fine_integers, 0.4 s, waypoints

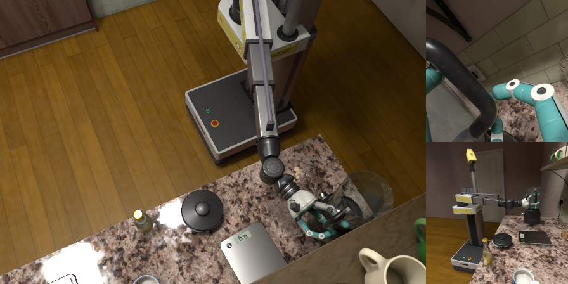R 308 942 244, -21 98 1, 42 10 -90, 74, tips 0 -67 147, 2 1 136, -57 33 147. Camera 720 966 1268, -21 -38 -90, -90 44 3
30765,94249,24393,-14792,-5101,-1826,7383,0,-6657,14691,194,134,13565,-5704,3284,14660

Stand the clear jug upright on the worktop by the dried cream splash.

30423,94169,24446,-15017,-4253,-856,7904,0,-6637,14695,-860,-461,12918,-5738,3294,14655
